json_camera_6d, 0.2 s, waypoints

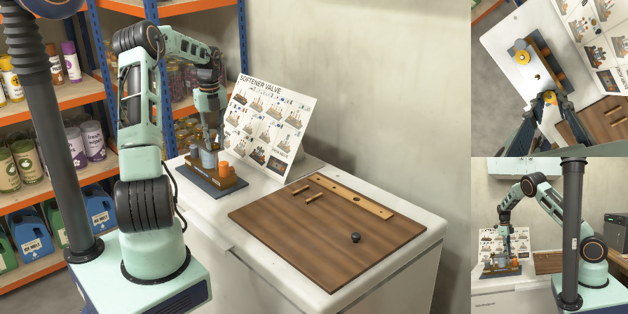R -68 -48 1450, 6 88 47, 95 -20 25, 27. Base. Camera 784, -7 -88 -46
{"arm": {"position": [-0.068, -0.048, 1.450], "rotation": [-0.318, -0.425, 0.848, 0.946, -0.203, 0.254], "gripper": 0.027}, "base": [0.000, 0.000, 0.000]}

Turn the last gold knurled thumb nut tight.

{"arm": {"position": [-0.068, -0.048, 1.450], "rotation": [-0.293, -0.430, 0.854, 0.954, -0.192, 0.231], "gripper": 0.000}, "base": [0.000, 0.000, 0.000]}
